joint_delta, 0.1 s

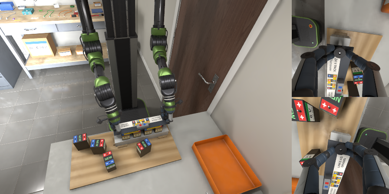R joints -5 12 77 10 -51 164, 602 -158 160, -1 0 -100, -95 -30 1, 25, tips 0 -22 146, 12 20 147, -12 22 147. L joints -10 12 77 -10 -50 -164, 603 144 160, 0 0 -100, 100 4 0, 27, tips 0 22 144, 12 -22 146, -12 -22 146. Torso joints 844. Base. Camera 1071 -144 901, -65 21 -73, 27 96 4

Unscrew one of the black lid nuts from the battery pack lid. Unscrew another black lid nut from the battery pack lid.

R514506493582473363487t500511496i500492497m500493497 L483507491406470648495t500498502i500503501m500503501 B500500500
